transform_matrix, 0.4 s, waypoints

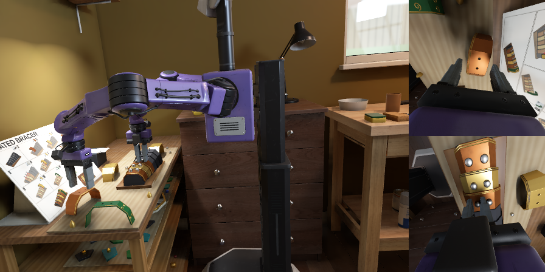R 424 45 94, 0 0 -100, 100 8 0, 18. L 553 292 93, 0 0 -100, 98 -22 0, 64. Base. Camera -12 1118 444, 15 -96 -24, -99 -13 -8
right matrix: -0.082 0.997 0.001 0.424 0.997 0.082 0.004 0.045 0.004 0.001 -1.000 0.094; gripper: 0.018
left matrix: 0.217 0.976 0.001 0.553 0.976 -0.217 0.003 0.292 0.003 0.000 -1.000 0.093; gripper: 0.064
base: 0.000 0.000 0.000

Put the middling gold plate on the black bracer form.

right matrix: -0.087 0.996 0.000 0.428 0.996 0.087 0.001 0.044 0.001 0.000 -1.000 0.109
left matrix: 0.217 0.976 0.000 0.553 0.976 -0.217 0.003 0.292 0.003 0.000 -1.000 0.092
